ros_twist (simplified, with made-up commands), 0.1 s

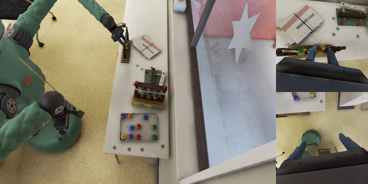R 470 -402 385, 0 0 -100, 0 -100 0, 110. L 765 306 134, 53 -23 -82, -39 -92 0, 33. Base. Camera 731 -736 1221, 7 49 -87, 99 -10 3

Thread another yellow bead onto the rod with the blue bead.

right_twist: {linear: {x: 0.000, y: 0.000, z: 0.000}, angular: {x: 0.00, y: 0.00, z: 0.00}}
right_gripper: {position: 0.110}
left_twist: {linear: {x: 0.001, y: -0.002, z: -0.153}, angular: {x: 0.00, y: 0.00, z: 0.00}}
left_gripper: {position: 0.001}
cmd_vel: {linear: {x: 0.000, y: 0.000}, angular: {z: 0.00}}
